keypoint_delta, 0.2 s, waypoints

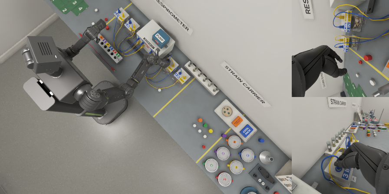R 183 1285 474, 47 72 50, 73 0 -68, 0, tips 16 33 106, 14 45 106, 5 38 53, -8 36 48, -18 35 43. L -356 1234 753, -36 71 61, -86 1 -51, 12, tips 12 -22 104, 13 -57 105, 5 -36 62, -8 -34 55, -18 -33 49. Base. Camera 1428, 0 99 14, 100 0 0

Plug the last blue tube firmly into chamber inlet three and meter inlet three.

R498514500498503498498503498t498514495i502488495m500500501r500500500l500499501 L501500501496501497504501501t500500500i500500500m500500500r500500500l500500500 B500500500
